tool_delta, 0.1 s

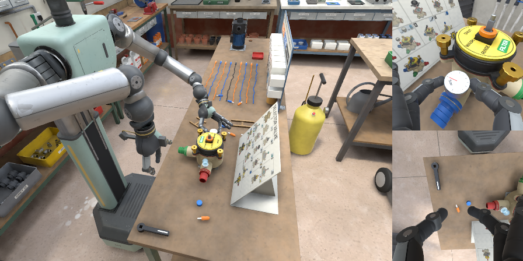R -166 567 488, 1 100 0, 21 0 98, 32, tips 0 -26 145, 23 98 133, 0 24 147, -23 103 129. L 50 743 848, 26 48 -84, -96 0 -29, 37, tips 0 27 144, 23 -95 136, 0 -27 146, -23 -96 134. Base. Camera 857, -3 65 76, 100 5 0

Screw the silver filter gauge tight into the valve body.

R499500501500500500501t500500500i500505495m500500500r500499500 L498499501468499517485t500491498i500506504m500517496r500507505 B500500500
